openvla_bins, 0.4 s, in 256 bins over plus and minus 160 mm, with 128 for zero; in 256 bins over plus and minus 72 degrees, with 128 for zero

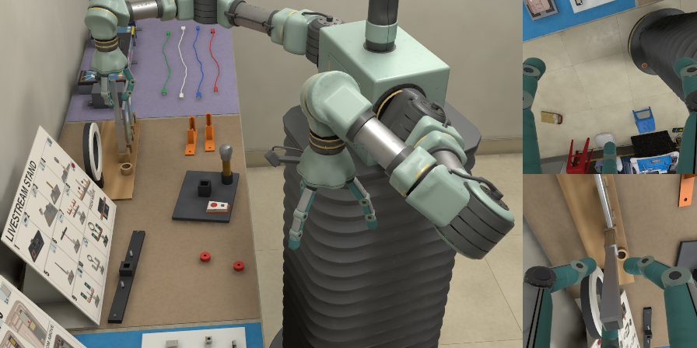R -401 -209 1908, 0 81 59, 76 38 -53, 36, tips 0 -26 147, 22 13 147, -22 13 146. L 108 75 1211, 1 81 59, -34 -55 76, 142, tips 0 82 147, 71 -41 147, -71 -41 147. Base. Camera 1959, -1 -81 -59

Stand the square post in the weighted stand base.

129 145 140 128 128 128 65 128 128 128 128 128 128 128 128 128 128 128 128 128 128 128 255 128 128 128 128 128 128 128 128 128 128 128 128
